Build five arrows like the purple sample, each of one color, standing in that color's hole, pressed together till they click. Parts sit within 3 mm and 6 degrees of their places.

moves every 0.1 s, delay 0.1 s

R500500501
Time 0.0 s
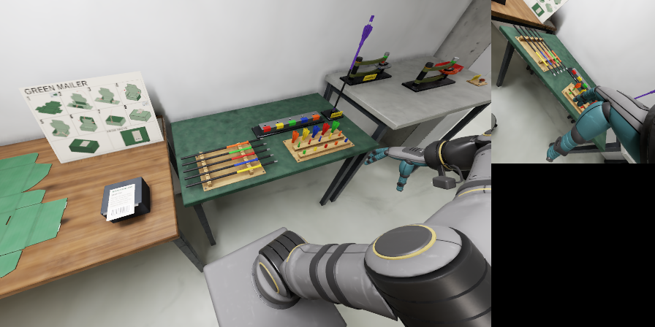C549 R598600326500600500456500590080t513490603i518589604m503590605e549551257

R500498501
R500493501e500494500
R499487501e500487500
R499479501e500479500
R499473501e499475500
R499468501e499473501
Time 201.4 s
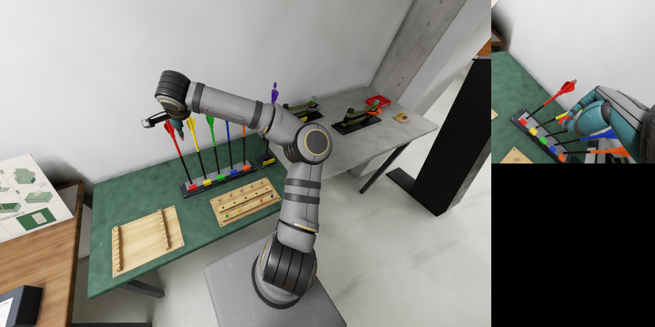C549 R452593362501600500456500590000t513530604i514547605m505536558e538574327

R463486549e441504501
R467498557e440511500
R475504551e449513499
R484506538501500500500
R492505523
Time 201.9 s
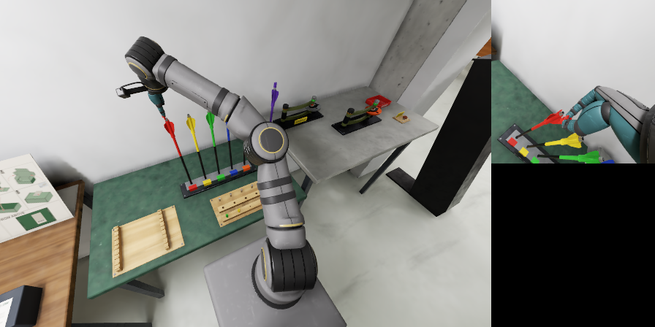C549 R437586379500600499456501590000t513530604i514547605m505536558e514574326

hold
hold
hold
hold
hold
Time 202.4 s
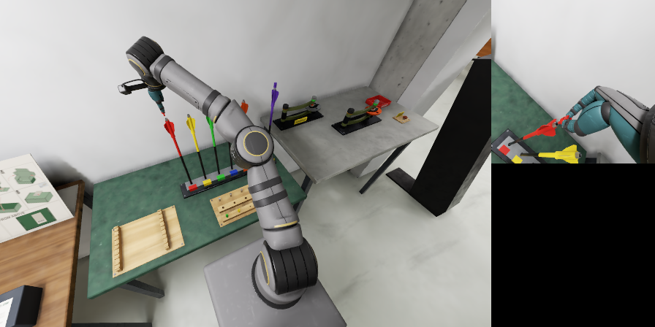C549 R434587384500600500456500590000t513530604i514547605m505536558e508576326

hold
R501503501501500500500
R501506502501501500500
R501509503
R501509502
R500509501
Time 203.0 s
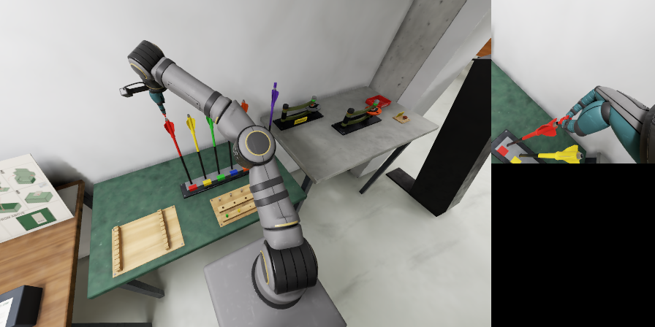C549 R434590385500600501457499590000t513530604i514547605m505536558e509577327

R501508500
R502507497
R504507495
R505506493
R505506493
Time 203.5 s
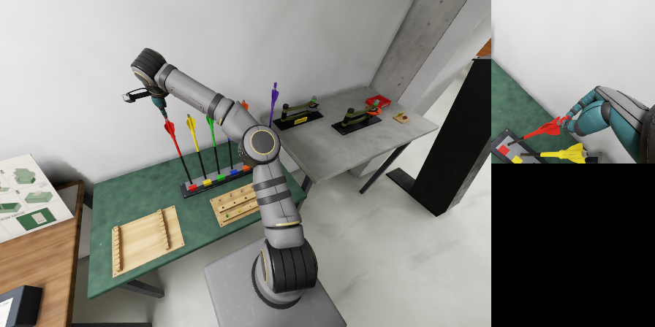C549 R435593384500600501457499590000t513530604i514547605m505536558e512577328

hold
hold
R501501500
R500499500
hold
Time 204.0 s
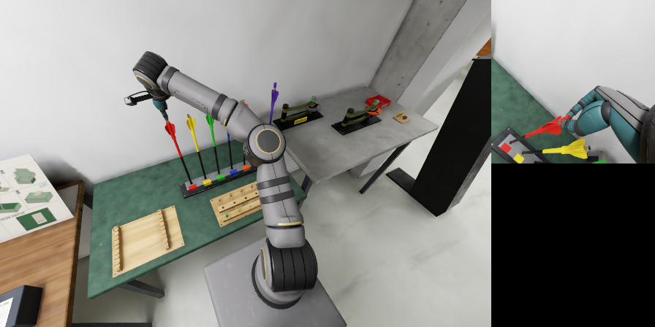C549 R436594383500600501457499590000t513530604i514547605m505536558e515577329

hold
hold
Rt501504499i500497499
Rt500501500i500499500
R501499501t500499500i500501500
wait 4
R499499502
R498499503
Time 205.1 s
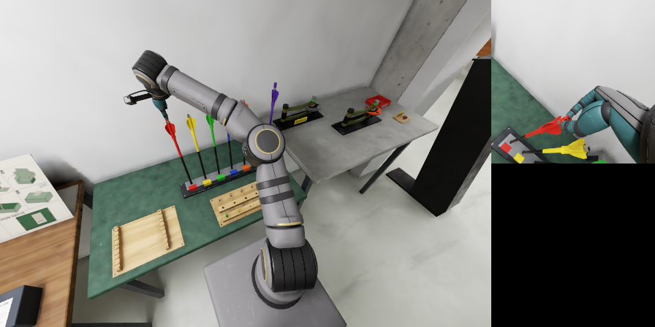C549 R436593383500600501457499590001t513529605i514548605m505536558e515577328

R497500505
R498500505
hold
hold
hold
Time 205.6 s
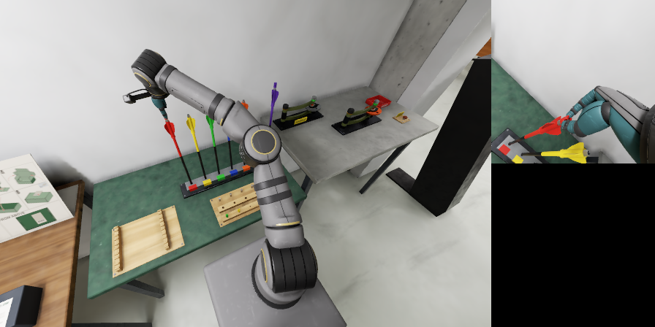C549 R435593384500600501457499590001t513529605i514548605m505536558e513577328

R501499499
hold
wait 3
Rt500495499i499506499
Rt500493499i499508499m500500502
Rt500495500i499506500
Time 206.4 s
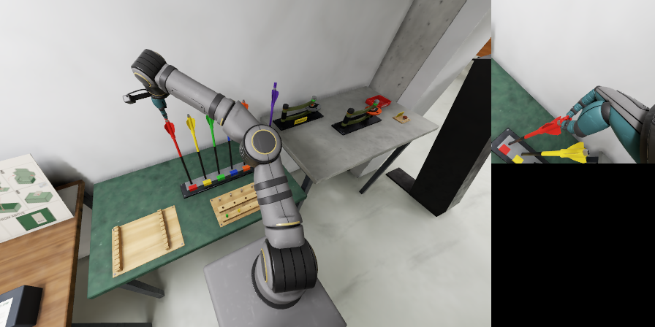C549 R435593384500600501457499590002t513528604i514549605m505536558e513577328

Rm500499503
Rt500500501m500500502
Rm500500502
hold
hold
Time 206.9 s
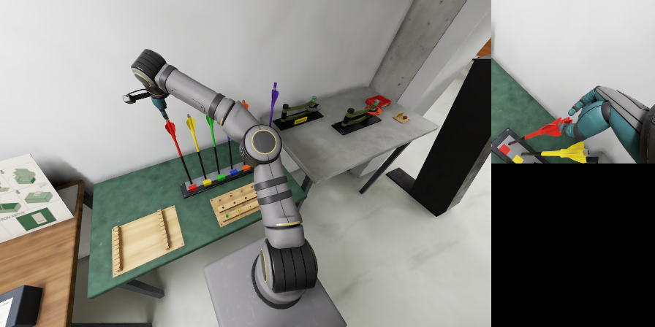C549 R435593384500600501457499590009t513524605i513555605m505536561e513577328

hold
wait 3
R503501500t500507499i500496500
R504501500500501500500
R505501500t500506500i500495500
Rt500504500i501495500
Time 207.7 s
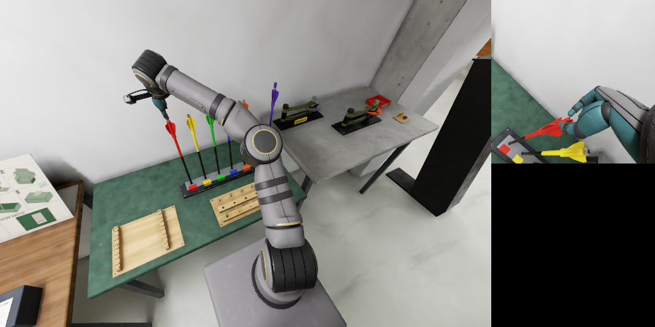C549 R435593384500600501457499590005t513527605i513554605m505536562e514577328

Rt500503500i501495500
Rt500501500
Rt500502499i500498499
Rt500503499m500500498
Rt500505499i500497499
R500500500
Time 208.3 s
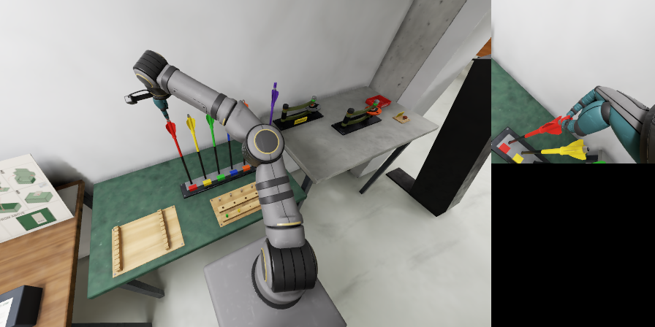C549 R436593384500600501458499591000t513531604i513549605m505536561e515577328

R499499500
hold
R499499500500502500500
R500499499500504500500
R501501497500505500500
R502502495
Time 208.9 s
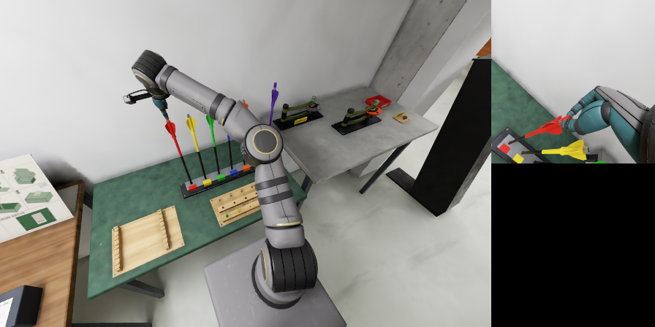C549 R436593384500600501459499591000t513532605i513549606m505536560e514577328

R502502495
R501500497
hold
hold
hold
